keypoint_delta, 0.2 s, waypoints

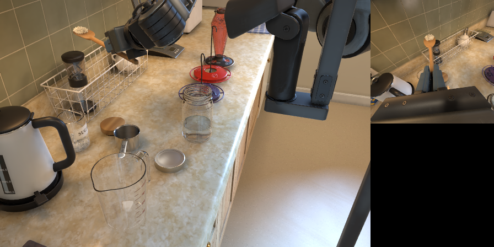R -178 277 766, -60 43 68, 75 0 66, 10. Camera 621, 0 55 83, 100 1 0

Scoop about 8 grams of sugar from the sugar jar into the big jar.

R507507490524501523511501506
